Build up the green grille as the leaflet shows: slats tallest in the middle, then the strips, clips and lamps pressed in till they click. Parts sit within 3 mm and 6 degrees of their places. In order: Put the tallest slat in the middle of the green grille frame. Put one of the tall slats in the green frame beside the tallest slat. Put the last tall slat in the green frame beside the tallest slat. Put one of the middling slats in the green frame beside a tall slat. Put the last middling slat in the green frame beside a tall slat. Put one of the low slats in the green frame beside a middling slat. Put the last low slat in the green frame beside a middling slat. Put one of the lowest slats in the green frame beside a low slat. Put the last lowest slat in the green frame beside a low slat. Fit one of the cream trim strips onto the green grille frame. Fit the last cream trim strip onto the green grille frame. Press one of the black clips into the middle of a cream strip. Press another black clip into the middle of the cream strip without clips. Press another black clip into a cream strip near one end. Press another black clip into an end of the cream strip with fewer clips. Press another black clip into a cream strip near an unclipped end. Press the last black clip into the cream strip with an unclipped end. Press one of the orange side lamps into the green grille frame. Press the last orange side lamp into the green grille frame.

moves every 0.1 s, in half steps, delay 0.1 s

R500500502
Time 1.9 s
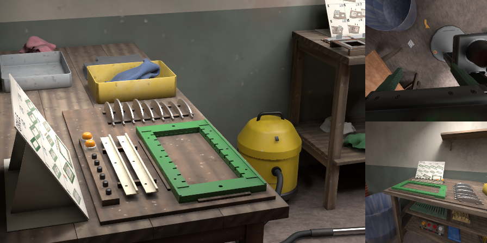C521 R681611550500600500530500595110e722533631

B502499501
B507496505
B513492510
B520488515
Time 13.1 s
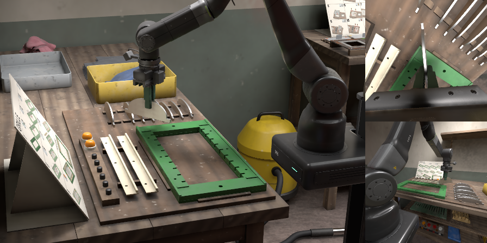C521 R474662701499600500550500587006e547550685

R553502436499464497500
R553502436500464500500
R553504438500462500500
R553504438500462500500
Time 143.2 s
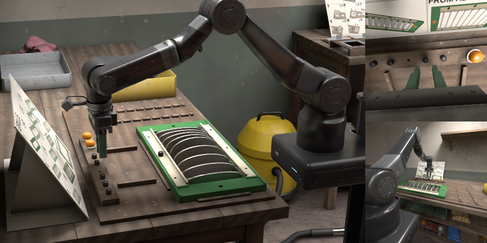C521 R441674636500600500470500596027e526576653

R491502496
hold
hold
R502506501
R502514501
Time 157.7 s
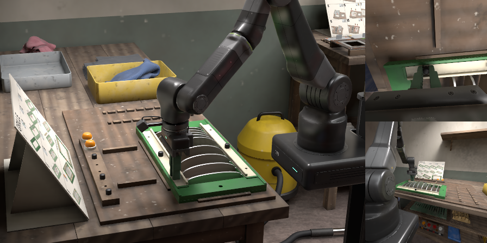C521 R494679613500600500471500596013e554556642

hold
hold
R502492501500500500514
hold
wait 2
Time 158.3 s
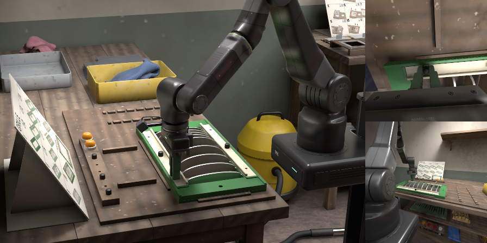C521 R494679613500600501471499596015e555556642

hold
hold
R501494503
R503484503
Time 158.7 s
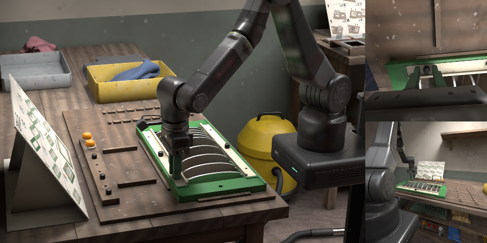C521 R494678613500600501471499596027e555556642

R496478500
R482480492
R460484481
R438488472
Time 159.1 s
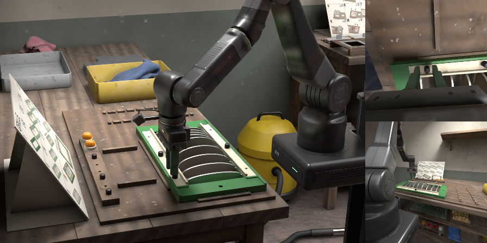C521 R491673611500600501471500596027e555555643

R423492465
R416496462
R415498460
R417500460
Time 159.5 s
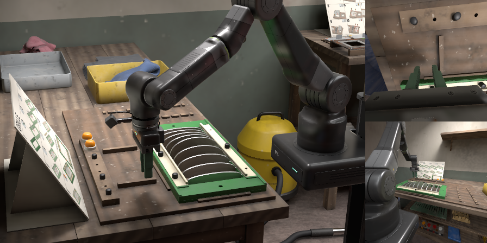C521 R473672603500600501471499596027e546564638

R421502462
R425504466
R440506472
R461508484
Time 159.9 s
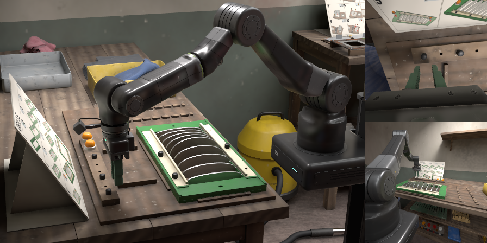C521 R458673595500600501471499596027e535579632

R482506492
R494502498
hold
hold
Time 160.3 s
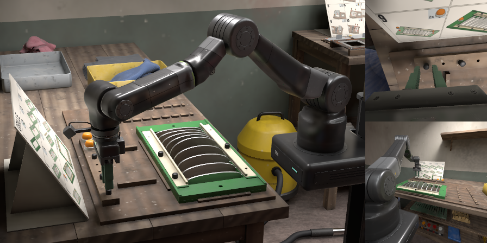C521 R452675592500600501471499596027e531586630

R503506503
R503514503
R503520503
R503520503
R501514503
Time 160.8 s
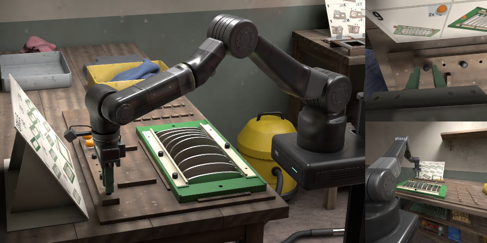C521 R452678593500600501471499596027e531587630

R502506501
hold
hold
R501498503499500502473
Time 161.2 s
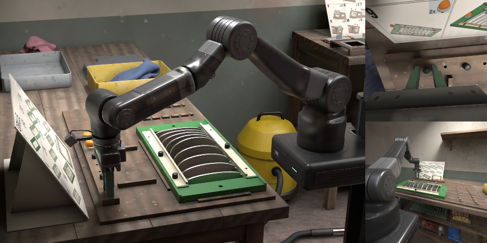C521 R452680593500600501471499596027e530587629

hold
hold
hold
hold
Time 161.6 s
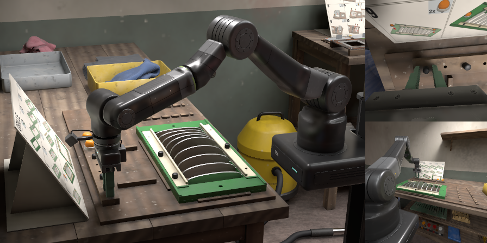C521 R452680593499600500471499596027e531587630

hold
R501496503
R501484503
R502472501
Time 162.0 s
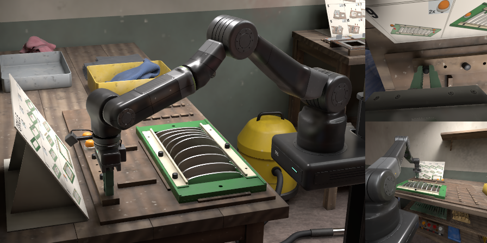C521 R452680593499600500471499596013e531587630

R504466502
R511468505
R533470514
R557470524
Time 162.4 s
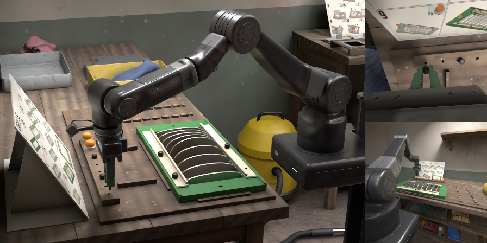C521 R454673593499600500471499596013e532583631

R579474534
R590484538
R597490539
R597494539
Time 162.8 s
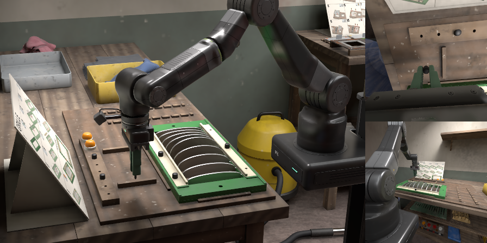C521 R472669600499600500471500596013e543567636

R597496539
R597496539
R597494539
R597496539
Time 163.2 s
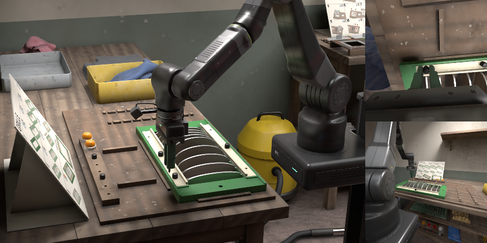C521 R493668609499600500471500596013e557554643

R597496539
R597496539
R597496539
R597498539
